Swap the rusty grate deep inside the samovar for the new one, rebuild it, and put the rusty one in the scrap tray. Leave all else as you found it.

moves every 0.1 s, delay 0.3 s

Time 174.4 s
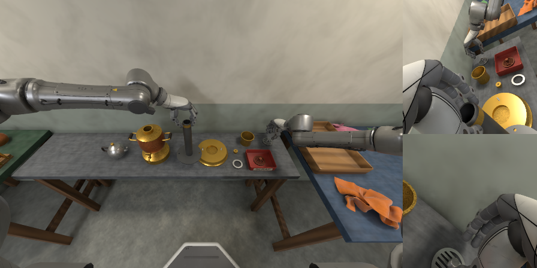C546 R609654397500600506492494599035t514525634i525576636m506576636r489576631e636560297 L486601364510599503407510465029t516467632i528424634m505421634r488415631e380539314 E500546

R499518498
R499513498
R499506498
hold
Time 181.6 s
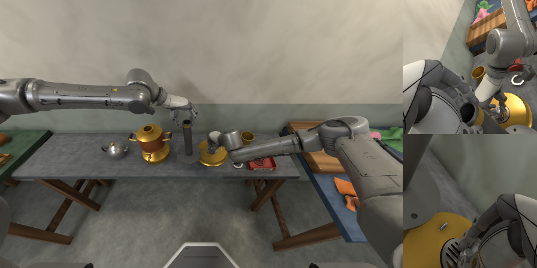C546 R519659377499599510458490590007t516537634i525559636m507561636r489553631e606575319 L486600364510599503407510465029t516467632i528424634m505421634r488415631e380539314 E500546

Rt501513496
Rt501510497i499495498m499495498
Rt500503499i500498499m500498499
R501498499500499500500t500499500i501500500m500501500
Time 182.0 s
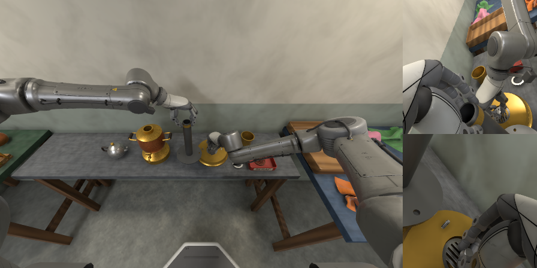C546 R519660377499599510458490590007t516537634i525559635m507561636r489553631e606576319 L486600364510599503407510465029t516467632i528424634m505421634r488415631e380539314 E500546

Ri500501500r500501500 L501497498500499500500
Rm500501500r500502500
R500499499t500499500i499501500m500501500
Rt500497500i500503500m500503500r500504500
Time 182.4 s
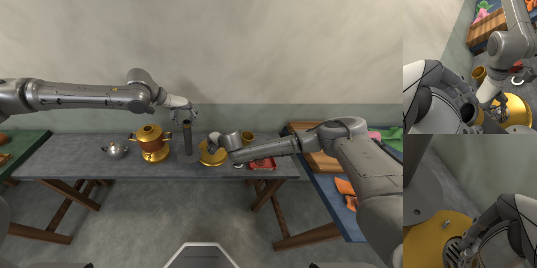C546 R519660377499599510457490590009t516536634i526559635m507562636r489553631e606576319 L486600364510599503407510465029t516467632i528424634m505421634r488415631e380539314 E500546

Rt499493500i500510500m500509500r500509500
R500498499t499491500i500514500m500511500r500513500
R500492499500501500500t499492500r500516500
R502484498t499497500r500512500
